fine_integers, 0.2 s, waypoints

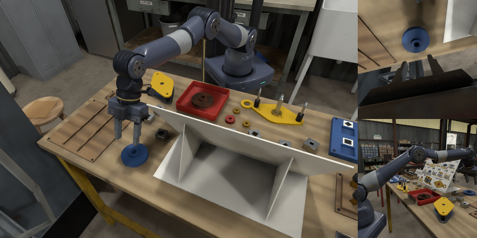R 436 -644 95, 27 -30 -91, 73 69 -1, 54. Camera 916 -630 607, -67 22 -70, 36 93 -6
43643,-64352,9474,10884,25275,-2386,5401

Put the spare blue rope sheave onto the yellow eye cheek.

43666,-64303,7753,10882,25250,-2408,5401
